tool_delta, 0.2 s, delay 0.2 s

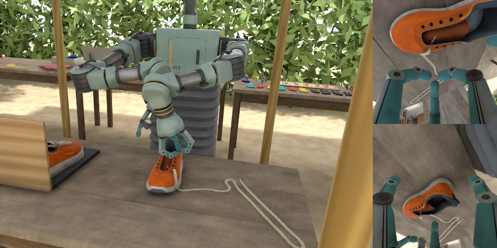R -83 406 1097, 5 100 -7, 98 -4 18, 142, tips 0 -82 146, 71 41 147, -71 41 147. L -3 412 921, 33 93 15, -12 -12 99, 14, tips 0 15 132, 13 -8 132, -13 -7 133. Base. Camera 535, 1 32 95, 100 -5 0

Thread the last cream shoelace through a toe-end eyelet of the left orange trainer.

R500500500t500499500i500501500m501499500 L498501496500500500506t500504500i504498500m496498500 B500500500
